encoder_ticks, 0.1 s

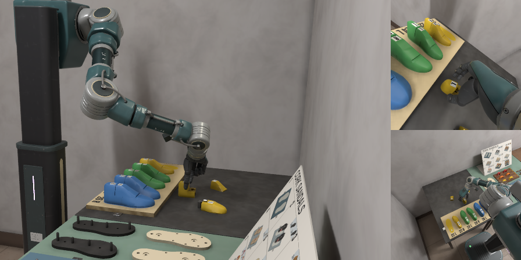R joints -50 13 59 85 91 -71 -82, 29 -480 50, -2 15 -99, 99 13 0, 48, tips 14 15 124, 24 78 126, 6 78 125, -10 40 66, -22 39 59. Torso joints 813. Base. Camera -1208 -785 511, 95 22 -21, 23 -97 4
1478,2196,2723,3018,3081,1239,1115,48,14,15,124,24,78,126,6,78,125,-10,40,66,-22,39,59,813,0,0,2048

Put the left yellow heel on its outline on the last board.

1500,2201,2706,2976,3070,1249,1085,48,15,15,124,24,78,126,6,78,125,-10,40,66,-21,39,59,813,0,0,2048
